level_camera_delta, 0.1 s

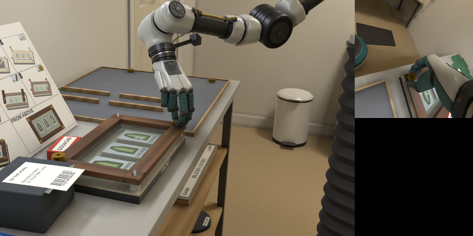R 14 364 965, 0 100 0, 45 0 -89, 17, tips 16 29 124, 25 62 125, 5 62 124, -10 43 56, -22 42 51. Base. Camera 434, 1 35 94, 100 -3 0

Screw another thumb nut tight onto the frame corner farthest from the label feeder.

R500501500500525500485t501510497i499495499m500496498r500500500l501499501 B500500500
